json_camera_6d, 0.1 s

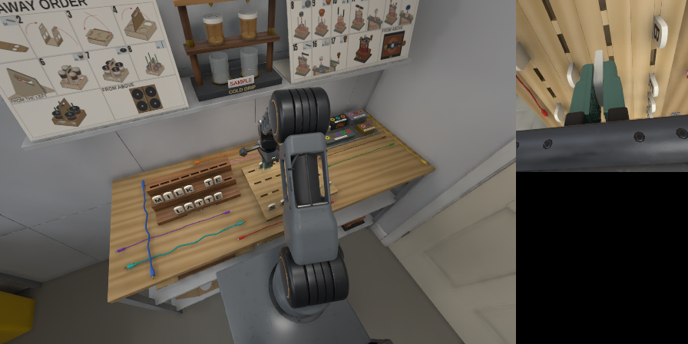R 40 -35 869, 0 62 79, -40 -72 57, 7. Base. Camera 804, 0 -62 -79
{"arm": {"position": [0.040, -0.035, 0.869], "rotation": [-0.918, 0.315, -0.242, -0.397, -0.722, 0.567], "gripper": 0.007}, "base": [0.000, 0.000, 0.000]}

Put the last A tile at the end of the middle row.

{"arm": {"position": [-0.010, -0.033, 0.862], "rotation": [-0.918, 0.313, -0.245, -0.397, -0.723, 0.566], "gripper": 0.000}, "base": [0.000, 0.000, 0.000]}
